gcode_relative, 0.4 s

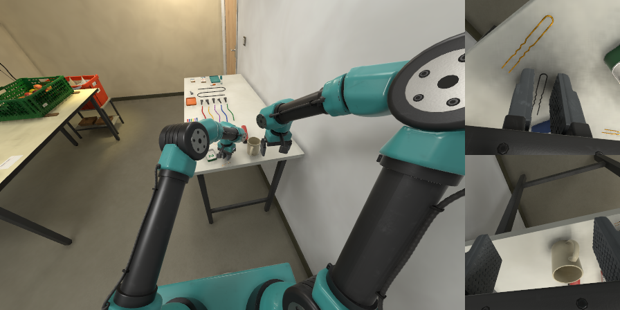R 527 -270 216, 0 0 -100, 0 100 0, 94. L 713 -76 21, -2 0 -100, 65 76 -1, 20. Camera 51 -12 685, 71 -10 -70, -15 -99 0

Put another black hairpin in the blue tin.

T2 G91 G1 X0.1 Y0.4 Z-9.7 A0.3 B0.0 C-0.2 S16.7
